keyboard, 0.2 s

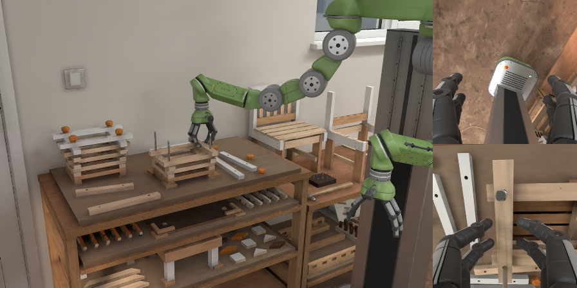R -54 612 1789, 3 100 -2, -86 2 -51, 36, tips 18 -26 146, 18 26 146, -18 26 147, -18 -26 146. L 485 660 1179, 0 100 0, -77 0 64, 126, tips 18 74 147, 18 -74 147, -18 -74 147, -18 74 147. Base. Camera 770, 0 33 95, 100 -1 0

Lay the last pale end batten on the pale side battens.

R> a1 r22 s4 q4
